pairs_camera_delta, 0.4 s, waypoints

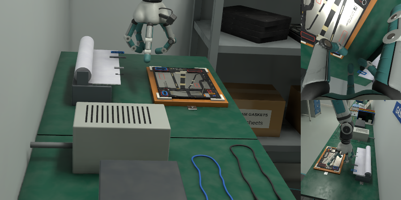R -5 -137 1441, -6 93 37, -94 -18 30, 37, tips 0 -26 132, 113 -37 129, 15 21 133, -16 21 132, -113 -36 129. Base. Camera 488, 6 -93 -37

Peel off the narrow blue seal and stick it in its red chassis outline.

position x=-59 y=-23 z=+53 rotation rx=+1.6 ry=-21.0 rz=-8.3 grip=-1 thumb thumb_x=+0 thumb_y=+0 thumb_z=+0 index index_x=-1 index_y=+0 index_z=+0 middle middle_x=+0 middle_y=+0 middle_z=+0 ring ring_x=+0 ring_y=+0 ring_z=+0 little little_x=+0 little_y=+0 little_z=+0 | base forward=+0 left=+0 turn_left=+0.0
